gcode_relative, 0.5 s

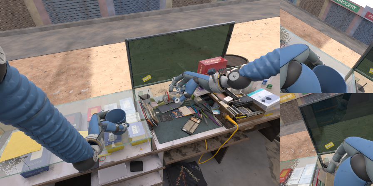R 765 -124 306, 15 71 -68, 98 -18 2, 27, tips 30 38 176, 31 112 178, 10 70 120, -18 64 106. L 769 190 213, 48 -70 -53, -83 -56 0, 101, tips 26 -13 198, 36 -140 200, 7 -140 200, -22 -136 194. Camera 205 153 806, 78 -14 -61, -24 -97 -8

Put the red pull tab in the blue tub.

T1 G91 G1 X0.0 Y0.0 Z0.0 A0.0 B0.0 C0.0 S26.7
T2 G91 G1 X-16.7 Y25.8 Z18.5 A0.0 B0.0 C0.0 S140.2
T2 M100 (thumb) 0.0 17.0 0.1
T2 M100 (index) 0.1 -15.3 0.1
T2 M100 (middle) 0.0 -14.9 0.0
T2 M100 (ring) 0.0 -18.3 0.1
